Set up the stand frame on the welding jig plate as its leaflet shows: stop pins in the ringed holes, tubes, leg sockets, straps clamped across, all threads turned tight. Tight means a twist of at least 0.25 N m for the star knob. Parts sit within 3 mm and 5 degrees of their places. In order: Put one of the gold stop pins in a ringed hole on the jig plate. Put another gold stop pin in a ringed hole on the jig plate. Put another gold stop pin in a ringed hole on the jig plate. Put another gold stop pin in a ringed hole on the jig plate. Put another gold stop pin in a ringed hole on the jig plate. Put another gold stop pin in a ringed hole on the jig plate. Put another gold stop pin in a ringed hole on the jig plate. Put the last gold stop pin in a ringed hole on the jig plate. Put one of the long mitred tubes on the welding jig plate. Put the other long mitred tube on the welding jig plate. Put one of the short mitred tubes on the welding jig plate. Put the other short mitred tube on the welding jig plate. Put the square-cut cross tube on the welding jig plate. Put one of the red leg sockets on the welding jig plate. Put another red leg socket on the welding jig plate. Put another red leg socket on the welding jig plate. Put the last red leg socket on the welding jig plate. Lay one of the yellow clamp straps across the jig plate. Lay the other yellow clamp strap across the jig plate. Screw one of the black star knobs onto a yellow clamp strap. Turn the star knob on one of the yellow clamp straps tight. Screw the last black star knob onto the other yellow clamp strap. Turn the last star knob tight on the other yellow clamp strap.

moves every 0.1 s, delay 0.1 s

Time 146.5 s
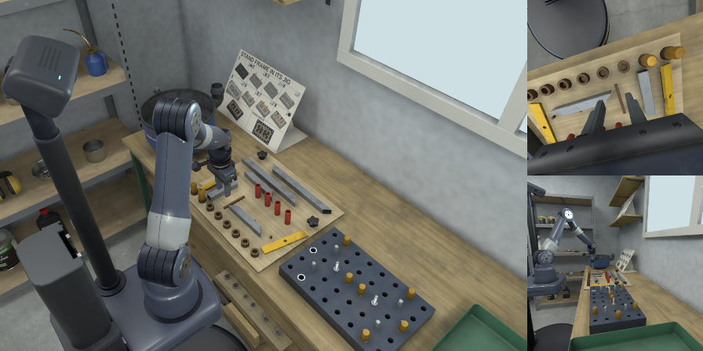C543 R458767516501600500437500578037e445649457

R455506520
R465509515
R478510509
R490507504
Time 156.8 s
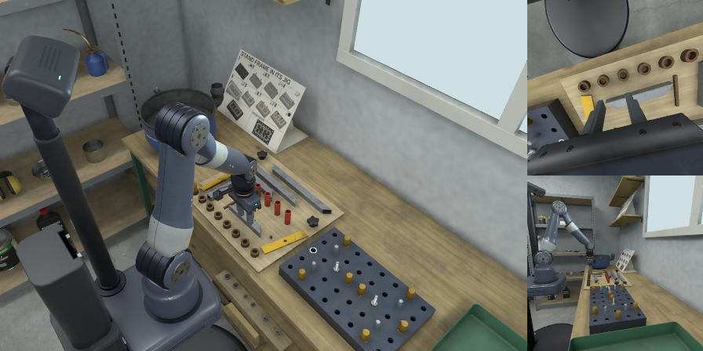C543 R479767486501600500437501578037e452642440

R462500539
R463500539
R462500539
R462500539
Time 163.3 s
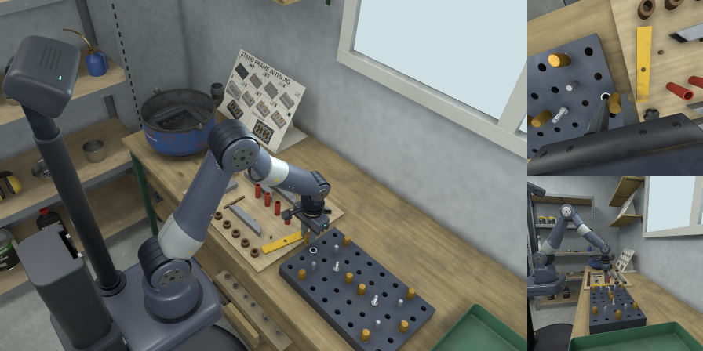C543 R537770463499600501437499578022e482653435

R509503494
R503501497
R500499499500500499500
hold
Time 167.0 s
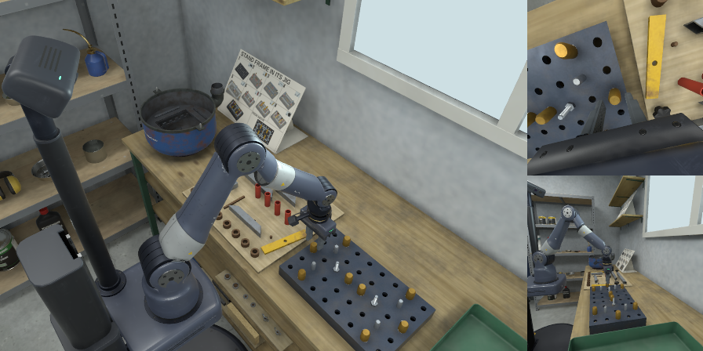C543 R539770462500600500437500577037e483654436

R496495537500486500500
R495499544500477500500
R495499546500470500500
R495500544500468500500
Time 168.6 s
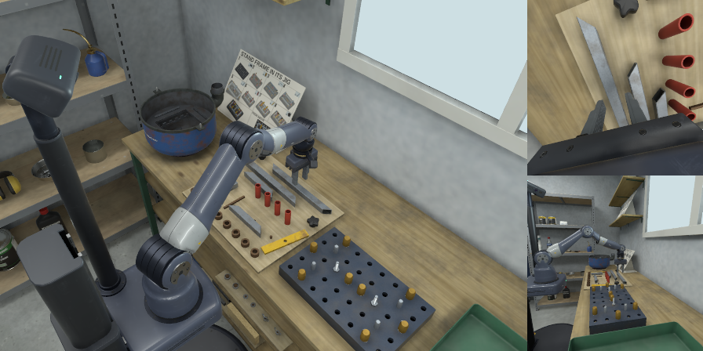C543 R531774535500600499422499437037e484683475

R500502501
hold
hold
hold
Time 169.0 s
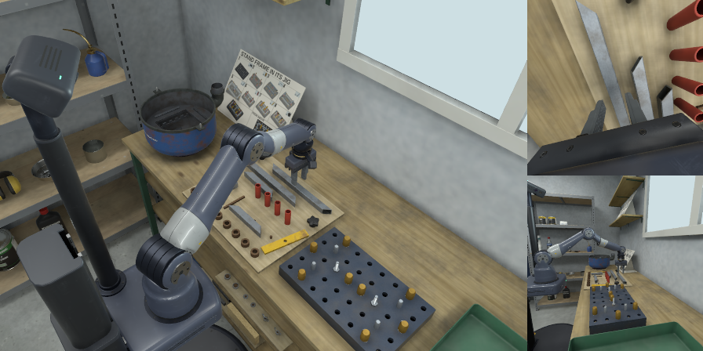C543 R531776537500600500422500437037e484683475

hold
hold
R500499498
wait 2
R500499499
hold
R500504499
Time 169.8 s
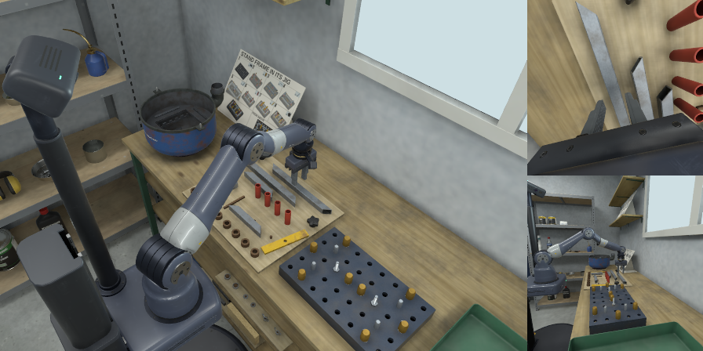C543 R531775536500600500422500437037e484683475

R500512499
R500518499
R500519499
R500517499
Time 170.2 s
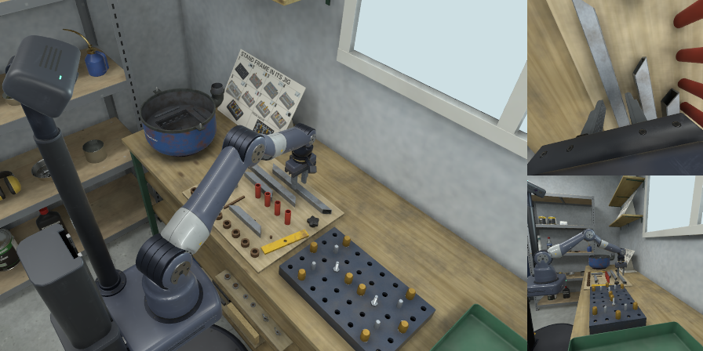C543 R531783536500600500422500437037e485687477

R500513499
R499507499
R499503499
hold
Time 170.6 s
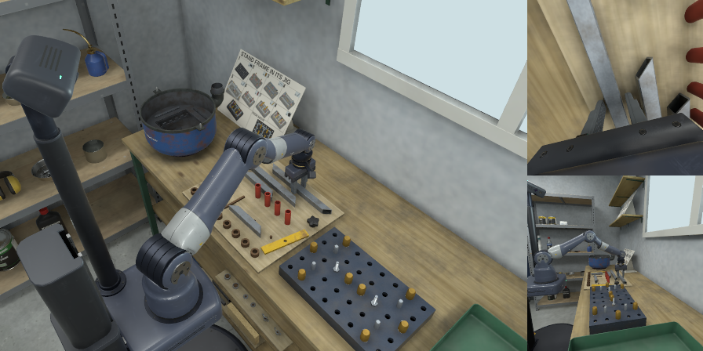C543 R531787536500600500422500437037e485689477

hold
hold
R500499499500500500462
hold
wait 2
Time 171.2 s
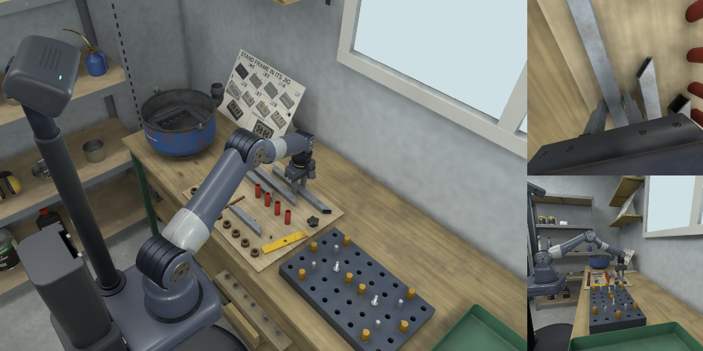C543 R531787536500600500422500437024e485689477

hold
hold
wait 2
R501485496
R504472492
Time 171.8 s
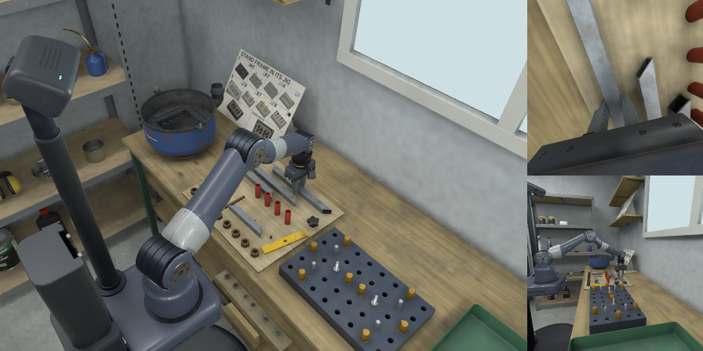C543 R531785536499600500422500437024e485688477

R510462481
R515461469
R520467461
R522476456
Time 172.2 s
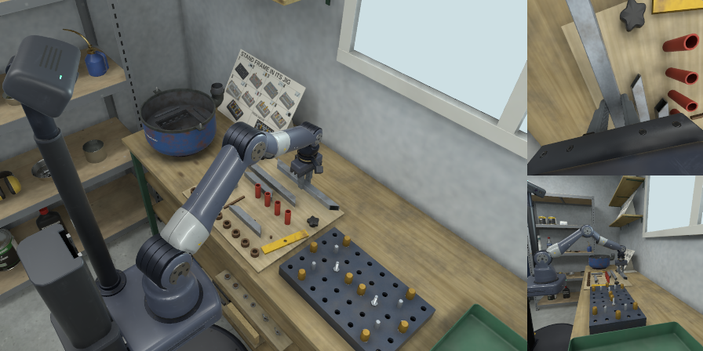C543 R538770524500600501422500437024e486676467

R523484453
R524488451
R525492450
R525494450
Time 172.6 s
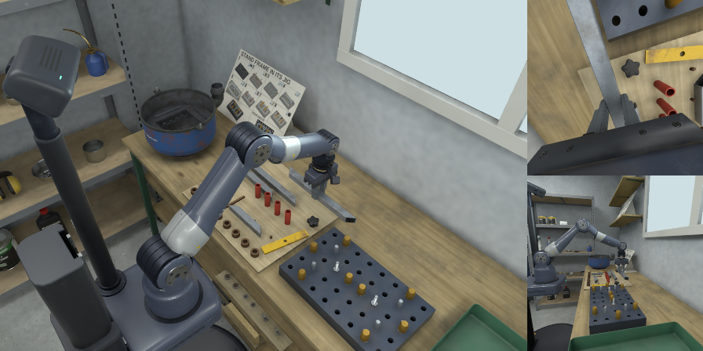C543 R548766503500600501422500437024e489669456

R525496451
R525497450
R525498451500500499500
R524498451
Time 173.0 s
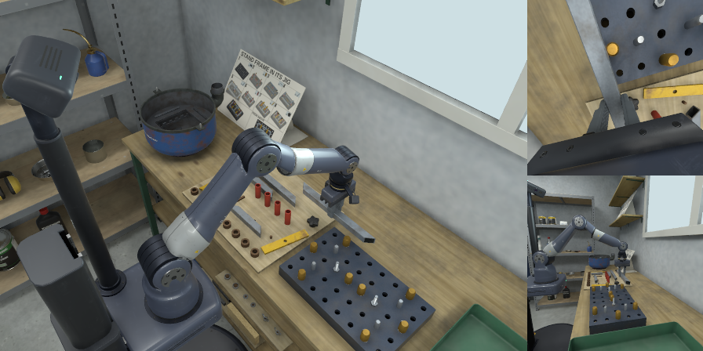C543 R559765481500600501422500437024e494667445

R524498451
R525498450
R525499451
R524499451
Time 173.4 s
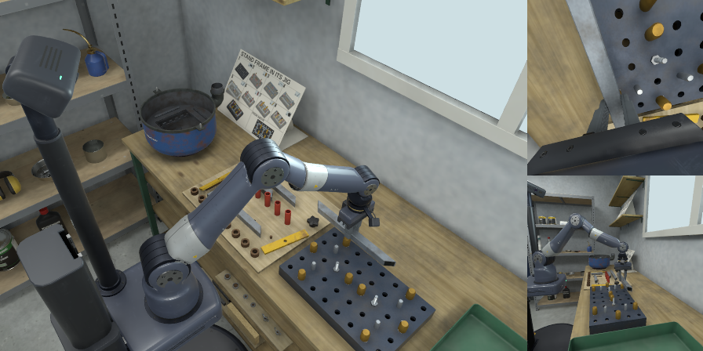C543 R570765460500600501422501437024e500667435

R523500453
R522501456
R517503466
R510504478
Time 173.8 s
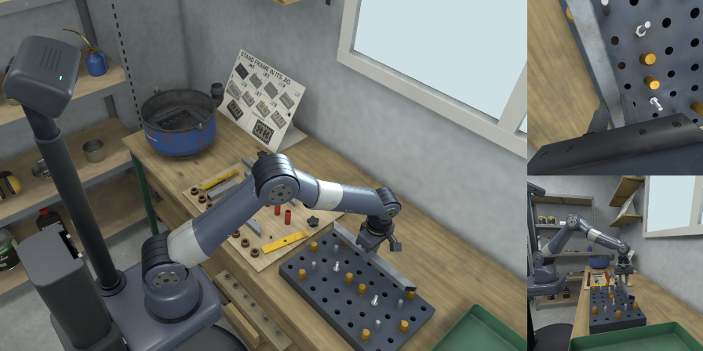C543 R580767441500600501422500437024e505671426

R505502490
R501499497
R499497500
hold
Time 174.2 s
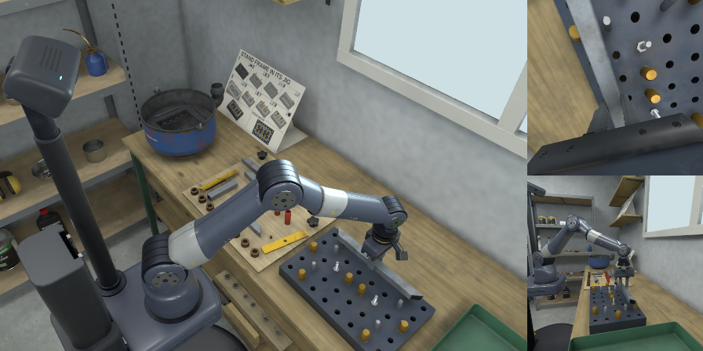C543 R581768439500600500422500437024e506672425

hold
hold
R498498501
hold
hold
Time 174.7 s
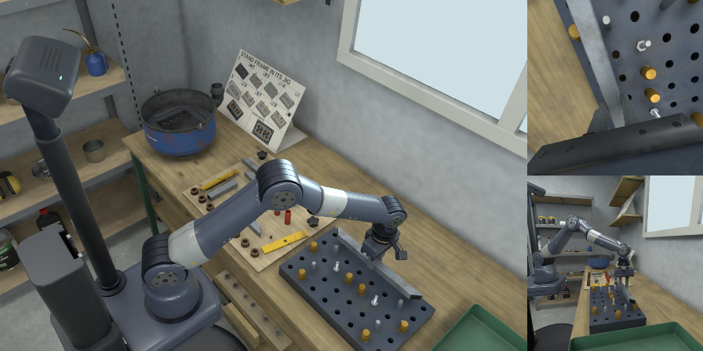C543 R581768439500600500422501437024e506672425

hold
R499504500500499500500
R498509500
R498511500
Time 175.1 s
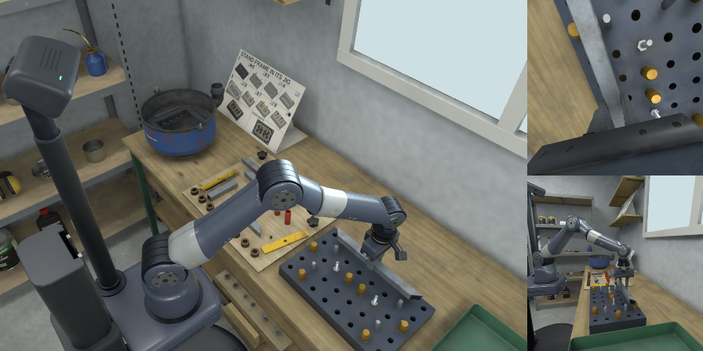C543 R581770439500600500423500436024e507673426

R499509500
R499509500
R499510500
R500509500
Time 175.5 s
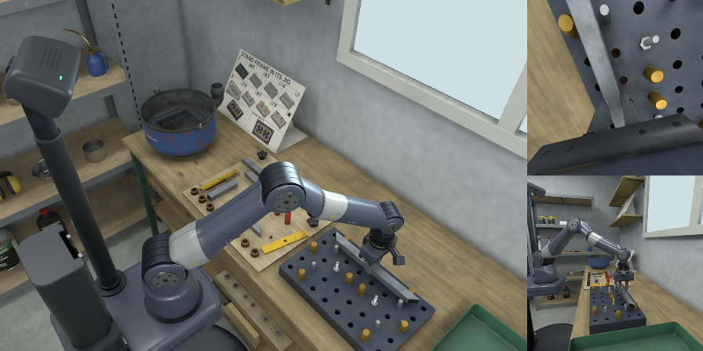C543 R581775439500600500423500436024e508675426

R500508500
R500505500
R500501500
R500499500
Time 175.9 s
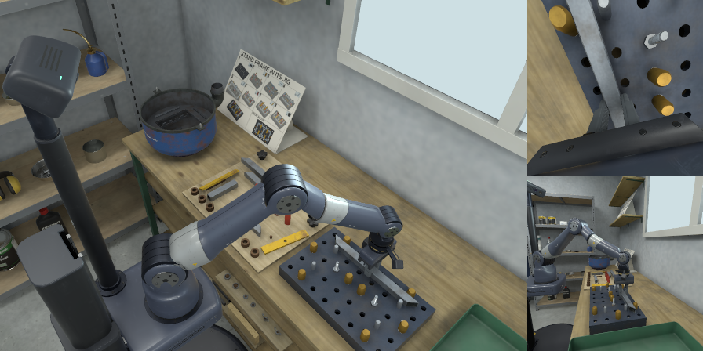C543 R581779439500600500423500437024e509677426

R500499500
hold
hold
R500500500500500500514
hold
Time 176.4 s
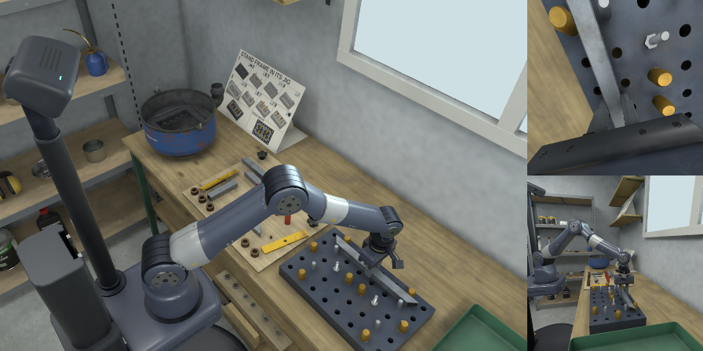C543 R581779440500600500423500437027e510677426

R499500500
hold
hold
hold
R498488501
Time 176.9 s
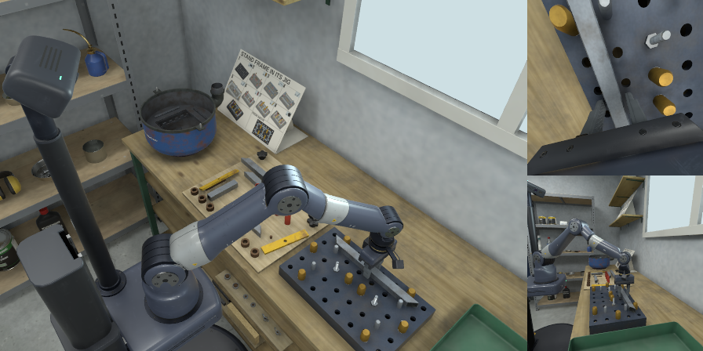C543 R581779440500600500423500437038e510677426

R495477505500500500494
R487475517
R478481529
R472487537
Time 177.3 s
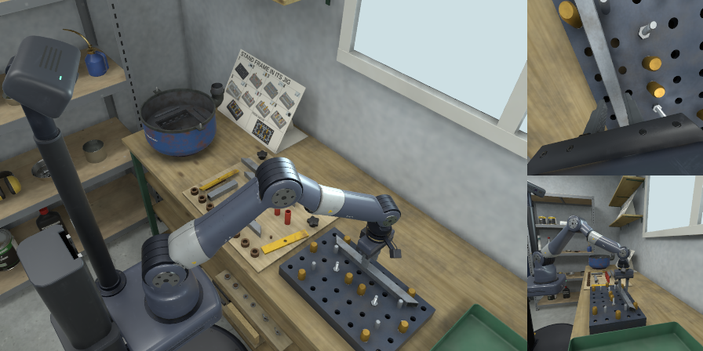C543 R576770447500600500423500437032e504671429

R469493541
R467497545
R467498545
R467499544
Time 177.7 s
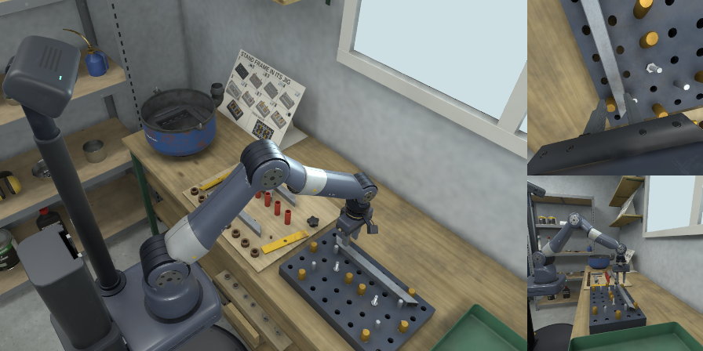C543 R561768469500600500423500437032e496665438

R468499543
R468499543
R468499543
R468499543
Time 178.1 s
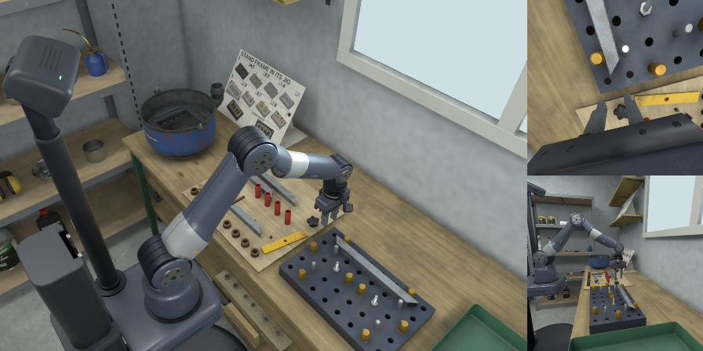C543 R549768486500600500423500437032e489663447

R467500544
R467499544
R467499544
R467499544
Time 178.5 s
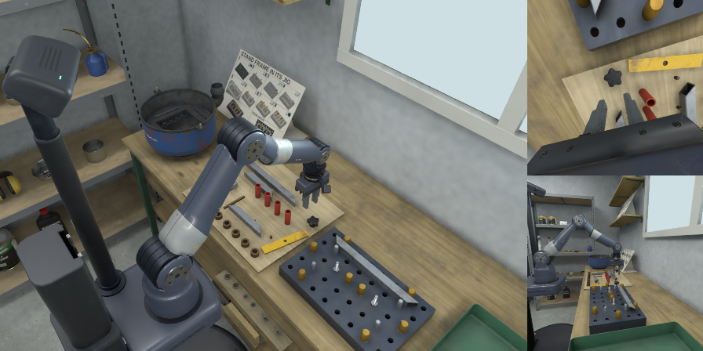C543 R534768505500600500423500437032e482664457

R468499543
R468500542
R467501544501501500500
R469501543
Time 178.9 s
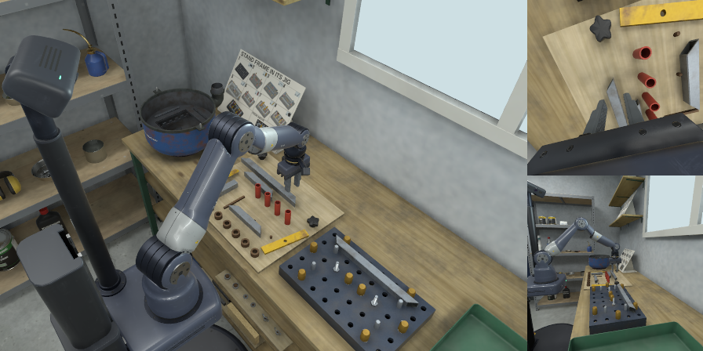C543 R519768527500600500422500437032e476667467

R468503543
R469506541
R471510538
R479513528
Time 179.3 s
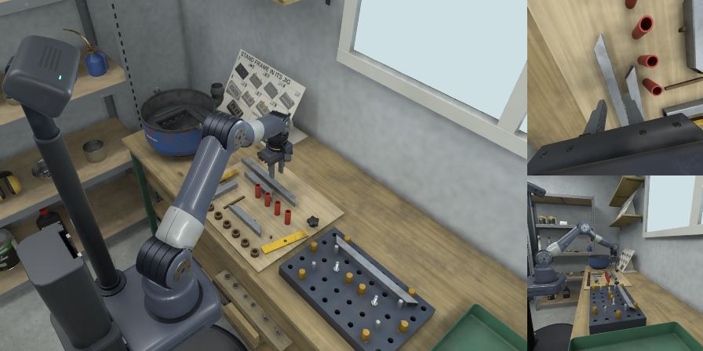C543 R507771544500600500422500437032e471675477

R487514516
R495509506
hold
R500499499
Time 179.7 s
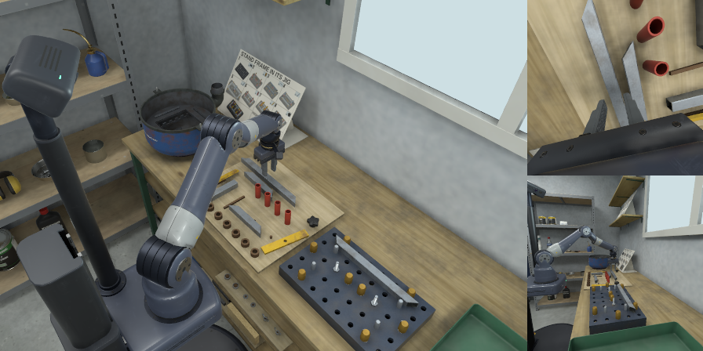C543 R504776548500600500422500437032e470679481

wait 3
R501499498
R501498497
hold
hold
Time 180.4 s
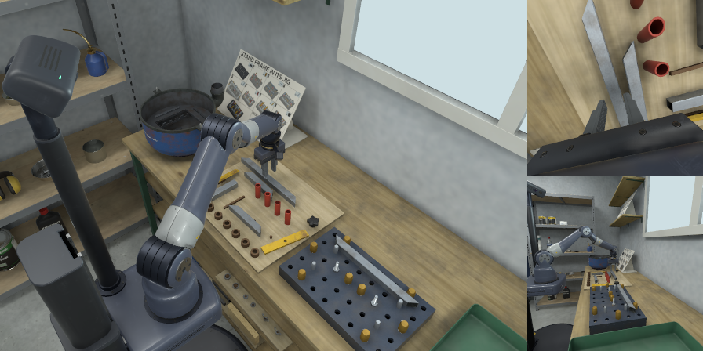C543 R504775548500600500422500437032e470678481

hold
R500508499
R500516499
R499520499
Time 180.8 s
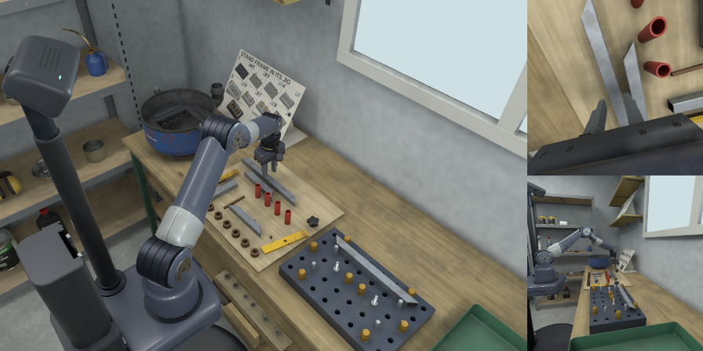C543 R504779548500600500422500437032e470680482

R499518499
R500515499
R500510499
R500505499
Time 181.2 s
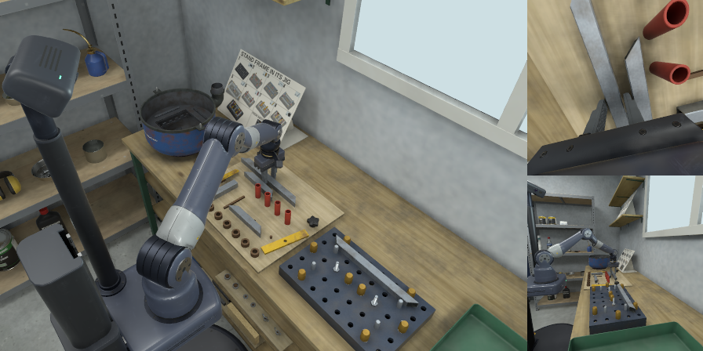C543 R504786548500600500422500437032e471684484

hold
hold
R500499498500500500467
hold
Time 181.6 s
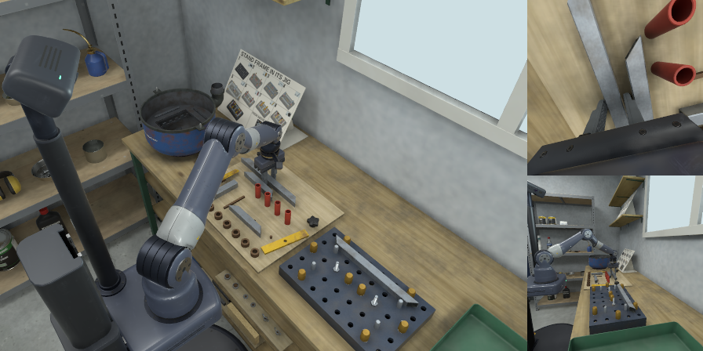C543 R504787548500600500422500437027e471684484

hold
hold
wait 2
R500486497
R502472493
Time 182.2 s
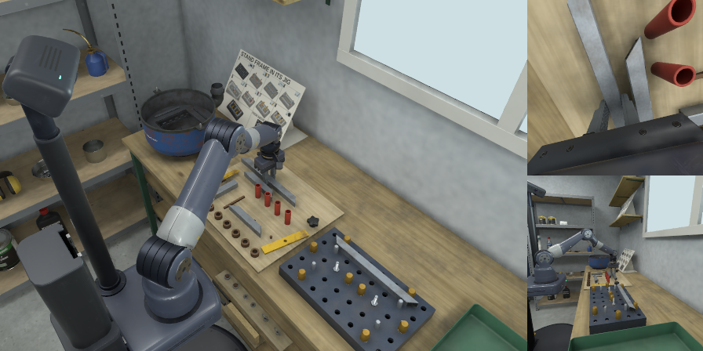C543 R504786548500600500422500437024e471683483

R506461483
R510457472
R514464463
R516472456
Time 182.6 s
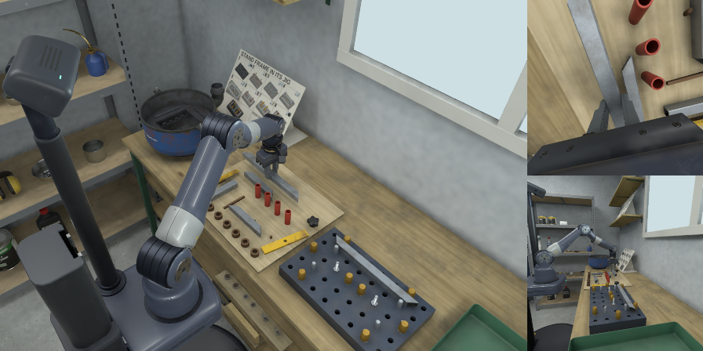C543 R508769537500600501422500437024e470669473

R517481453
R518485450
R519490448
R518493449
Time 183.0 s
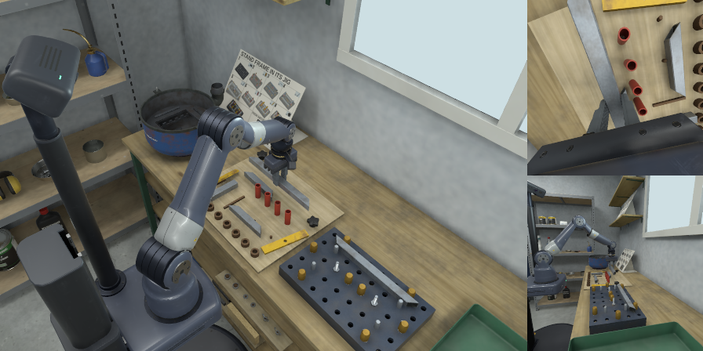C543 R515764518500600501422500437024e472659459

R518495449
R519496448
R519497449
R519498448
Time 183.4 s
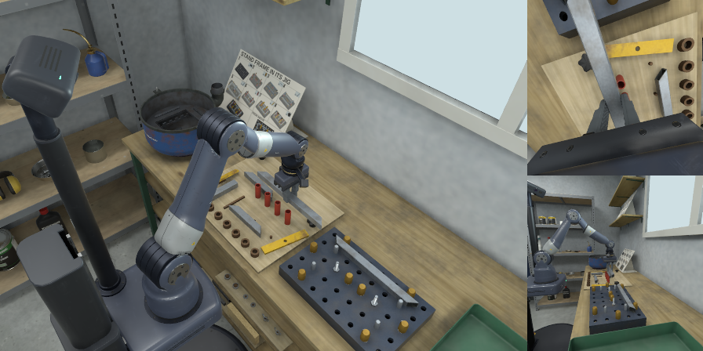C543 R524763493500600501422500437024e474653448

R518498449
R518498449
R518498449
R518498449
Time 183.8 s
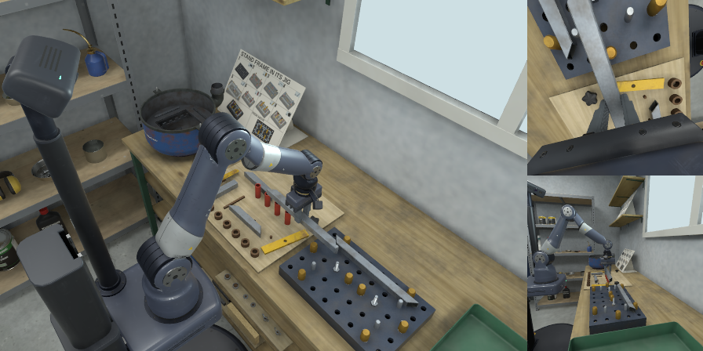C543 R532763471500600501422500437024e476650437

R518498449
R519498449499499499500
R519498450
R518499449500500500500
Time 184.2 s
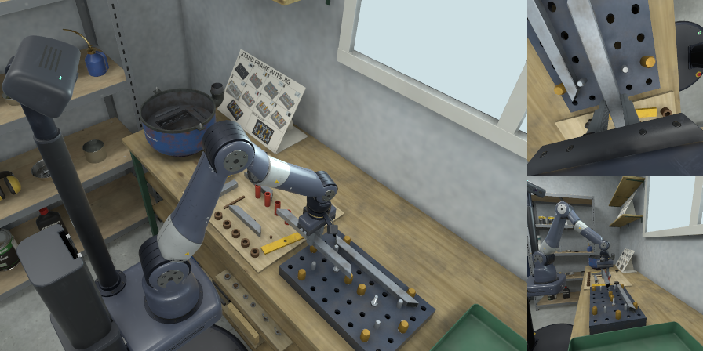C543 R540763448500600500423500436024e479649427

R518500449
R519501449
R519502450
R517505454
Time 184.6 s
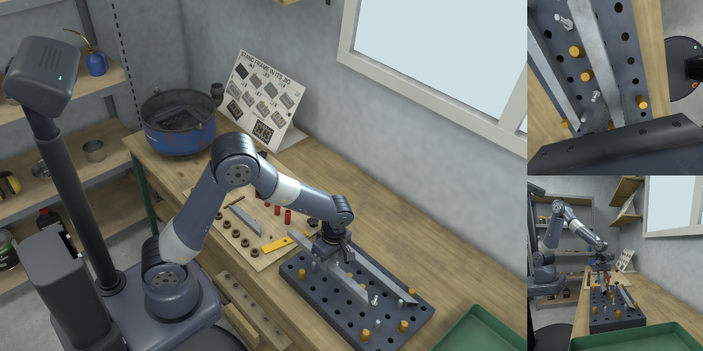C543 R547763429500600501423500437024e484651418

R513508466
R508509478
R504505489
hold
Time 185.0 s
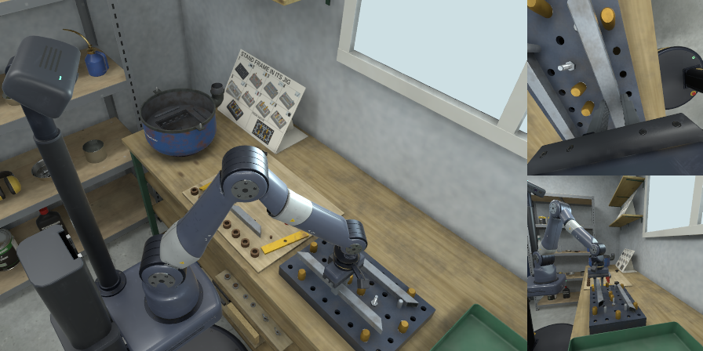C543 R552767415500600500423500437024e489654413

hold
hold
hold
hold
R498499501
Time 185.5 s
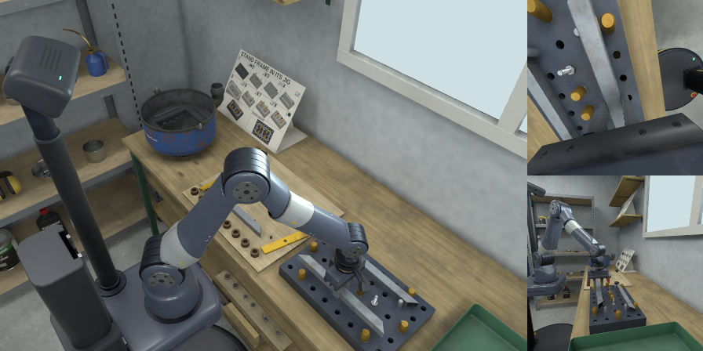C543 R553768415500600500423500437024e489654413

hold
hold
hold
R499504501
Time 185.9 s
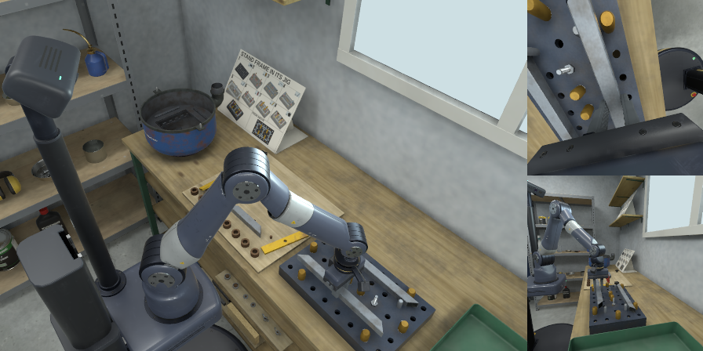C543 R552768415500600500423500437024e489654414

R499509501
R499511500
R499510500
R499510500
